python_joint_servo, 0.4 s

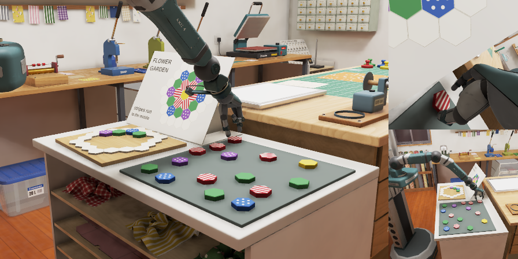R joints -17 78 59 5 -17, 752 218 46, 9 -15 -98, 86 51 0, 33, tips 15 13 125, 15 79 125, 7 44 74. Torso joints 748. Base. Camera 137 -961 399, 36 90 -25, 92 -38 -1
arm.servo_j([-0.299, 1.357, 1.030, 0.086, -0.291])
arm.gripper.move(0.033)
arm.move_thumb(0.015, 0.013, 0.125)
arm.move_index(0.015, 0.079, 0.125)
arm.move_middle(0.007, 0.044, 0.074)
torso.move(0.748)
base.move(0.000, 0.000, 0.000)

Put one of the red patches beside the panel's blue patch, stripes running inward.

arm.servo_j([-0.298, 1.422, 0.967, 0.076, -0.292])
arm.move_middle(0.007, 0.044, 0.073)
